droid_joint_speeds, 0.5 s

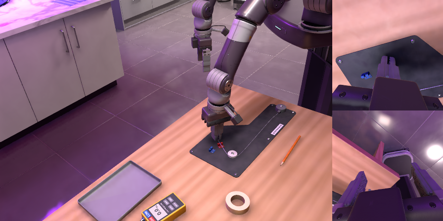R joints -33 47 15 79 0 39 33, 455 69 127, 0 0 -100, 0 -100 0, 94. L joints 29 61 20 65 6 34 -110, 486 411 20, 2 -6 -100, -97 -24 -1, 3. Torso joints 813. Camera 690 1202 707, -4 -82 -57, -99 11 -9

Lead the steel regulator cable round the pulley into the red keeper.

[0.00, 0.00, 0.00, 0.00, 0.00, 0.00, 0.00, 0.00, 0.04, 0.04, -0.02, -0.05, 0.00, 0.03, -0.03, 1.00, 0.000]
